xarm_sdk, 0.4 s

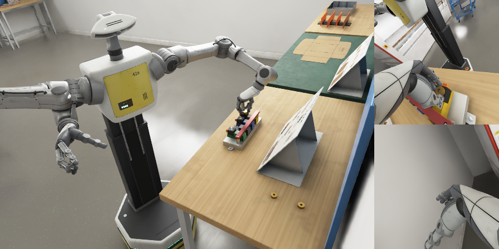R 529 -323 427, 85 42 -31, 48 -86 17, 104, tips 9 -10 133, 25 112 135, 7 113 135, -11 113 131. L 336 534 93, 0 0 -100, 38 93 0, 20, tips 15 -31 135, 26 -69 136, 7 -67 135, -11 -43 71. Base. Camera 1237 -404 935, -70 43 -57, 59 80 -11
right.set_servo_cartesian([529.3, -323.0, 427.3, 150.6, -69.4, 57.1])
right.set_gripper_position(850)
right.move_thumb(8.8, -10.0, 133.1)
right.move_index(24.9, 112.2, 134.9)
right.move_middle(6.5, 112.7, 135.3)
right.move_ring(-11.4, 113.1, 131.3)
left.set_servo_cartesian([335.9, 534.1, 93.0, -180.0, 0.1, 157.8])
left.set_gripper_position(166)
left.move_thumb(15.3, -31.3, 134.9)
left.move_index(25.8, -68.6, 136.0)
left.move_middle(6.9, -66.8, 135.3)
left.move_ring(-10.8, -43.4, 71.3)
base.move(0.0, 0.0, 0.0)

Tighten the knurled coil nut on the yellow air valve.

right.set_servo_cartesian([529.2, -322.9, 427.4, 150.3, -69.3, 57.4])
left.set_servo_cartesian([335.7, 534.1, 92.7, -180.0, 0.1, 157.8])
left.set_gripper_position(6)
left.move_thumb(20.6, -72.1, 116.6)
left.move_index(22.6, -48.1, 128.4)
left.move_middle(6.0, -50.6, 128.1)
left.move_ring(-10.8, -43.5, 67.1)
